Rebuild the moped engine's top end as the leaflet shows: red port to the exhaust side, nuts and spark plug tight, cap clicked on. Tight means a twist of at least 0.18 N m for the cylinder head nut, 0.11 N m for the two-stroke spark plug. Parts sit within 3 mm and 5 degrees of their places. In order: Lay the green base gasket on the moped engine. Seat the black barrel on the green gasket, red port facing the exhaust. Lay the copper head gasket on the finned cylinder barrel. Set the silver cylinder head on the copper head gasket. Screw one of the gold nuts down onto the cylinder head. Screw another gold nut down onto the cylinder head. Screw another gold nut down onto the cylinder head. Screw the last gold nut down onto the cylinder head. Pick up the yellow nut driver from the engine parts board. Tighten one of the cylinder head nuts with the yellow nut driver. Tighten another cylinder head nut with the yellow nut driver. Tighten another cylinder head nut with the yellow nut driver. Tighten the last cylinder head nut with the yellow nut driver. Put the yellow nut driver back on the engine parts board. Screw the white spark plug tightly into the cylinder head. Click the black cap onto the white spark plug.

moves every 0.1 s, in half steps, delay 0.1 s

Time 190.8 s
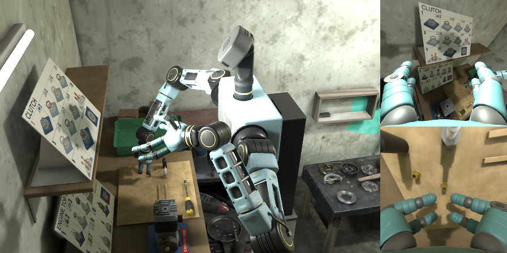C533 R434817632491600500500500400020t519482609i519518609m481518609r481482609e481704660 L465666490418533547541477588111t519566631i519434631m481434631r481566631e546705428

hold
R502516500
R502532498
R502540498
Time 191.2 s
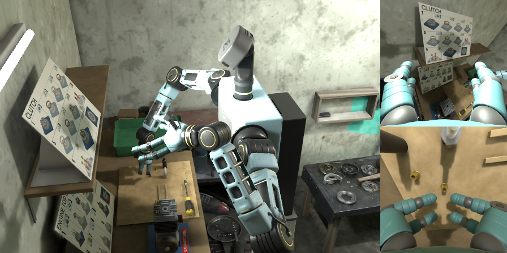C533 R434818632491600500500500400020t519482609i519518609m481518609r481482609e481705660 L465666490418533547541477588111t519566631i519434631m481434631r481566631e546705428

R502538498
R502526498
hold
hold
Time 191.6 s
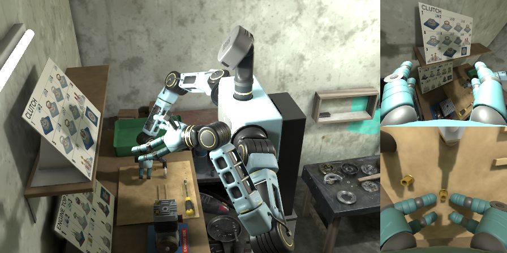C533 R434824632491600500500500400020t519482609i519518609m481518609r481482609e480709657 L465666490418533547541477588111t519566631i519434631m481434631r481566631e546705428

hold
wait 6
Rt500505500i500496500m500495500r500504500
hold
Rt500505500i500496500r500504500
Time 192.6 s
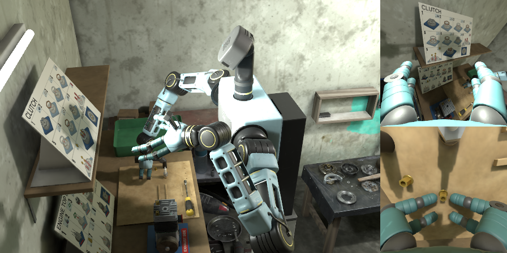C533 R434824632491600500500500400016t519484609i519517609m481516609r481483609e479709657 L465666490418533547541477588111t519566631i519434631m481434631r481566631e546705428

Rt500505500i500496500m500495500r500504500
Rt500505500i500496501m500495501r500504501
Rt500505500i500496501r500504501
Rt500499499i500501500m500495500r500505500
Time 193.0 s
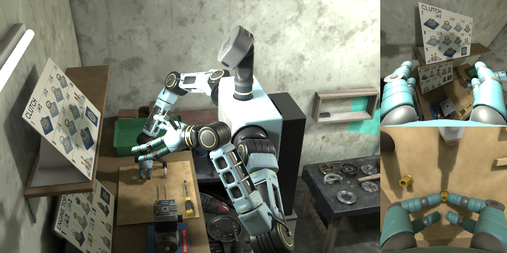C533 R434824632491600500500500400007t519490610i519513610m481510609r481488609e479709657 L465666490418533547541477588111t519566631i519434631m481434631r481566631e546705428

Rt500499499m500495500r500505500
R500500498m500495500r500505500
Ri500499500m500499500r500503500
Rt500502499i500496498m500498498r500501498
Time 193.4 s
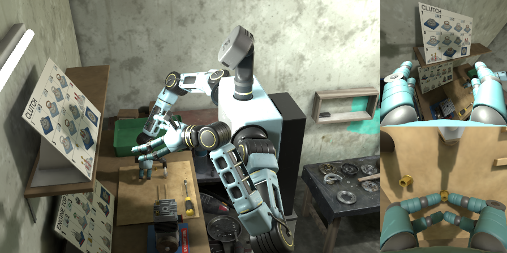C533 R434824631491600500500500400009t519489609i519514609m481506610r481493610e479709657 L465666490418533547541477588111t519566631i519434631m481434631r481566631e546705428

Rt500503498i500495497m500497496r500503496
R504484499500498500500
R504456499498494502500i500496498r500503498
R506422489499480504500
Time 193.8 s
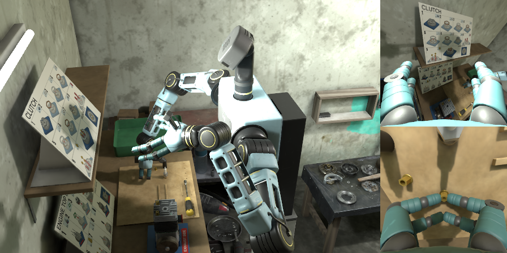C533 R434823631491600500500500400006t519490608i519512608m481506608r481493608e479709657 L465666490418533547541477588111t519566631i519434631m481434631r481566631e546705428

R514394474497462508500
R525380448494442517500
R537378422494424527500
R548386398493408537500
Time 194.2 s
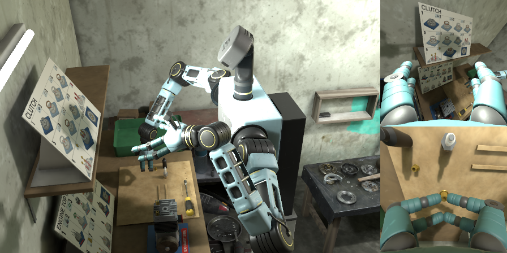C533 R436807626485599496522499402006t519490608i519512609m481506608r481493608e485701664 L465666490418533547541477588111t519566631i519434631m481434631r481566631e546705428

R553396381497396547500e550468535
R558408368504388552500e534480523
R561416362512382555500
R562424358522380551500
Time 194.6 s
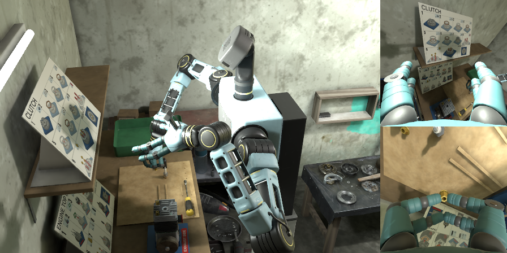C533 R444790607467593482570511430006t519490608i519512609m481506608r481493608e494695671 L465666490418533547541477588111t519566631i519434631m481434631r481566631e546705428

R562430354531378546500
R561436352538376537500
R561440350546376526500e388498413
R559444350550376513500e367474378
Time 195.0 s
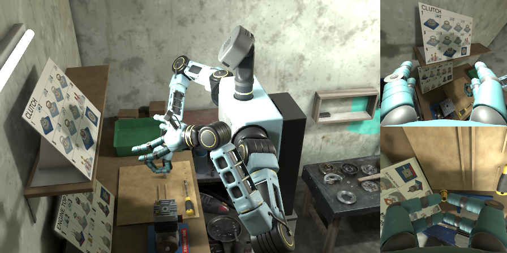C533 R455778581462588472591540503006t519490608i519512609m481506608r481493608e483696664 L465666490418533547541477588111t519566631i519434631m481434631r481566631e546705428

R561448350555378500500e361456336
R561452350555378488500
R561456348551382478500
R562460345546388471500
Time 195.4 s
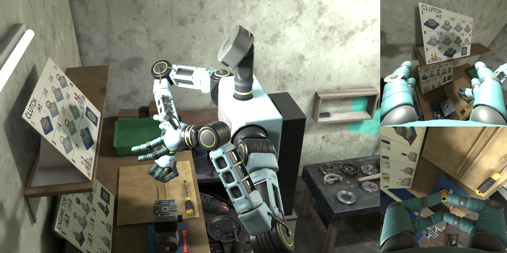C533 R464771556481596481566526570006t519490608i519512609m481506608r481493608e462688636 L465666490418533547541477588111t519566631i519434631m481434631r481566631e546705428

R564466343538394466500
R565474347526406468500
R562488358516420473500
R550508386508438483500
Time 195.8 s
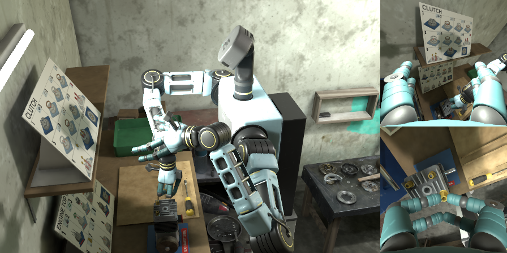C533 R474766532505600497521502598006t519490608i519512609m481506608r481493608e457686604 L465666490418533547541477588111t519566631i519434631m481434631r481566631e546705428

R535530422503458490500
R520536459499476496500
R508528483
hold
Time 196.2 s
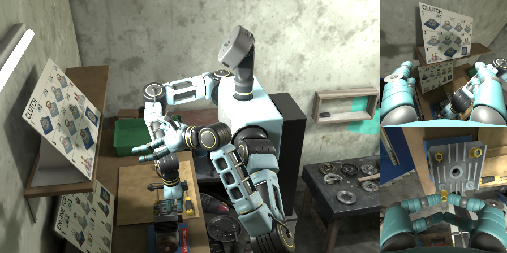C533 R479771521510600501502499600006t519490608i519512609m481506608r481493608e460691592 L465666490418533547541477588111t519566631i519434631m481434631r481566631e546705428

R500506502498500500500
hold
hold
hold
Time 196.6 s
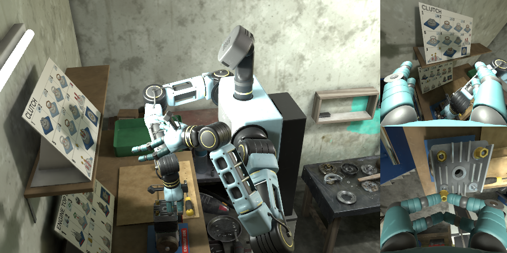C533 R479772521510600500502500600006t519490608i519512609m481506608r481493608e460692592 L465666490418533547541477588111t519566631i519434631m481434631r481566631e546705428

hold
hold
R501498504
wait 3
R503508504
R503516504
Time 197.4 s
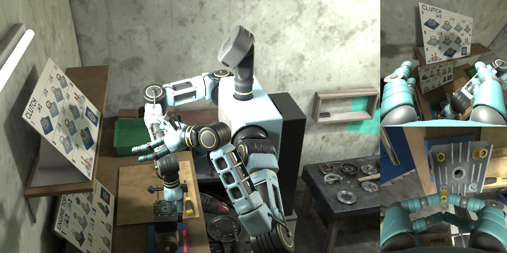C533 R479772521510600500502500600006t519490608i519512609m481506608r481493608e460692593 L465666490418533547541477588111t519566631i519434631m481434631r481566631e546705428

R503522504
R503520504
R503514504
R502508502
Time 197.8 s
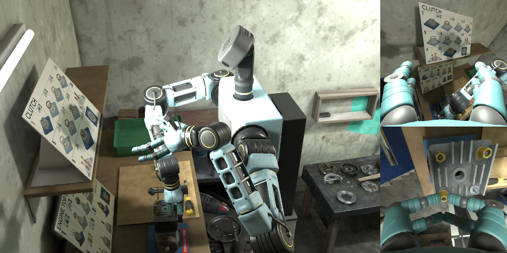C533 R479775521510600500502500600006t519490608i519512609m481506608r481493608e460694592 L465666490418533547541477588111t519566631i519434631m481434631r481566631e546705428

hold
hold
hold
R499498496500550500500t500503499i500496498m500496498r500503498e500496498
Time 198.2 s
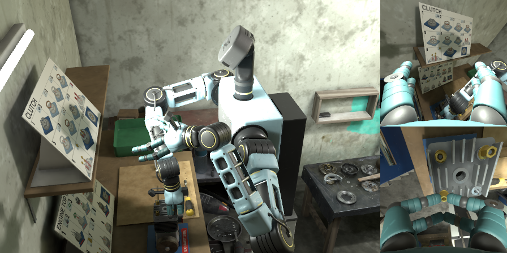C533 R479776521510600500502500600006t519490608i519512609m481506608r481493608e460694592 L465666490418533547541477588111t519566631i519434631m481434631r481566631e546705428

R496498488500598500500
R491498483500638500500
R488498484500652500500t500503498e500502500
R482498486500658500500e500500500
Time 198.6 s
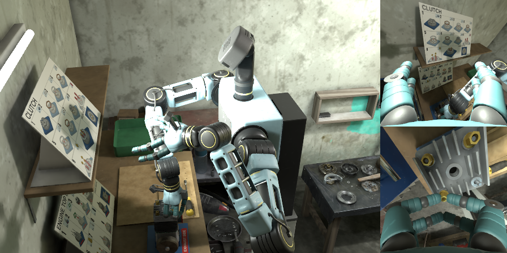C533 R478776519509600496541500591006t519490609i519512609m481505608r481493608e460694592 L465666490418533547541477588111t519566631i519434631m481434631r481566631e546705428

R480498491500660500500e500498500
R477498495498660500500e500496498
R478498501498660500500
R477498507498660500500
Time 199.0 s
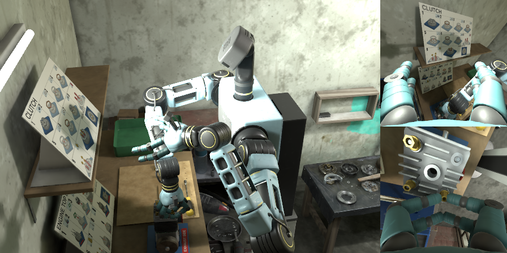C533 R475776517502600491597500525006t519490609i519512609m481505608r481493608e460694592 L465667490418533547541477588111t519566631i519434631m481434631r481566631e546705428

R480498513500658500500
R482498517500658500500e501504496
R485500520500658500500
R489498524500660500500
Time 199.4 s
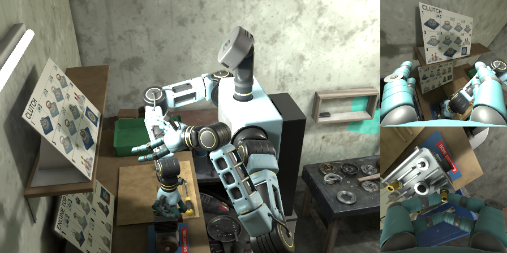C533 R471776518495600493581500441006t519490609i519512609m481505608r481493608e460694593 L465666490418533547541477588111t519566631i519434631m481434631r481566631e546705428

R494498527500660500500
R500498528500660502500e502510498
R506498527500660502500
R512498527500658502500
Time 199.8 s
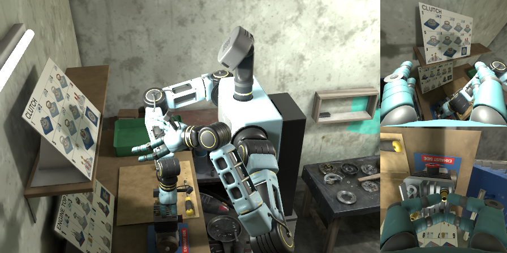C533 R469776522491600500504500400006t519490609i519512609m481505608r481493608e460696593 L465666490418533547541477588111t519566631i519434631m481434631r481566631e546705428

R516498524500658500500
R519498519500658500500e503522504
R522498515500660500500e503522506
R526498510500660500500e504524501
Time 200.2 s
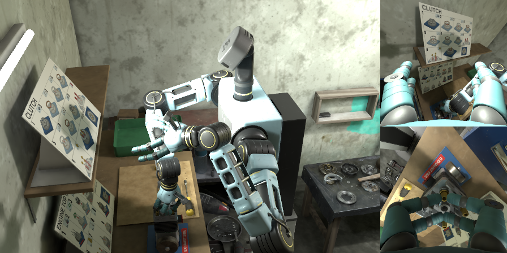C533 R471776526494600507425500434006t519490609i519512609m481505608r481493608e460700594 L465666490418533547541477588111t519566631i519434631m481434631r481566631e546705428

R527498504500660500500e505526505
R526498498500658500500e505526505
R525498494500658500500e505526505
R523498489500658500500e505528507
